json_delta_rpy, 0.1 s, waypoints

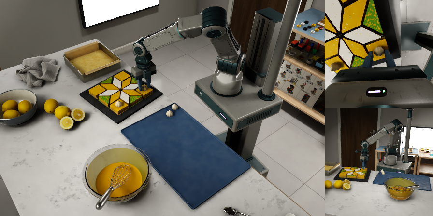R 460 -143 55, 0 0 -100, -100 -2 0, 34. Base. Camera 975 954 1004, -36 -65 -67, -87 49 1

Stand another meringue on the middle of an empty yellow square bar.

{"arm": {"position": {"x": 0.1, "y": 0.1, "z": 12.9}, "rotation": {"roll": 0.0, "pitch": -0.2, "yaw": 0.3}}, "base": {"forward": 0.2, "left": 0.0, "turn_left": 0.0}}
